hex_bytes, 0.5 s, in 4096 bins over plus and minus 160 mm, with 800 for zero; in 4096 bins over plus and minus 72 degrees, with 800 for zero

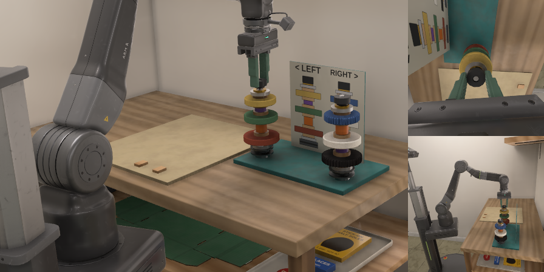R 111 408 1611, 0 100 0, -59 0 -80, 34. Base. Camera 617, -2 32 95, 100 6 0

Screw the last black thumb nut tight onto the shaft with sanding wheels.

80180180480E7FEEA0C69800800800
